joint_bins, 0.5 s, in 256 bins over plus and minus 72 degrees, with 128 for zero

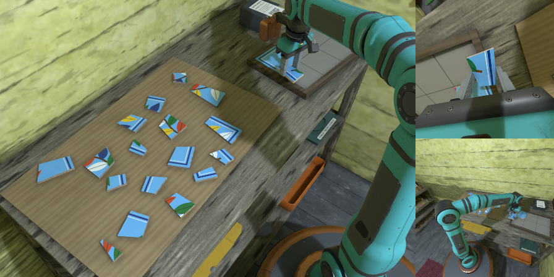R joints 31 1 108 0 71 -26, 563 -304 74, 0 0 -100, 10 100 0, 48. Camera 51 563 856, 47 -46 -76, -70 -72 0

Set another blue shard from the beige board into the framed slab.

131 131 128 128 125 114 101
